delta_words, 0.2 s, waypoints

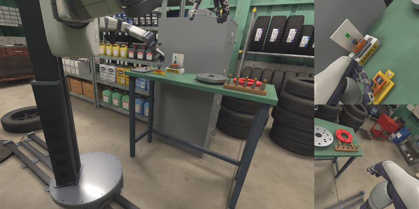R 180 -86 675, 0 100 0, 98 0 22, 96, tips 15 -12 123, 21 106 124, 4 106 125, -13 107 122, -28 104 102. L 27 186 1268, -1 100 0, -77 0 -64, 2, tips 18 -33 106, 18 -58 108, 7 -43 69, -10 -40 61, -21 -40 55. Base. Camera 1129, 2 38 93, 100 -5 0

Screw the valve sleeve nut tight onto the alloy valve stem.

R right 0 L right 1 cw 27 close 2t500495498i501507497m500500497r500500497l500500498
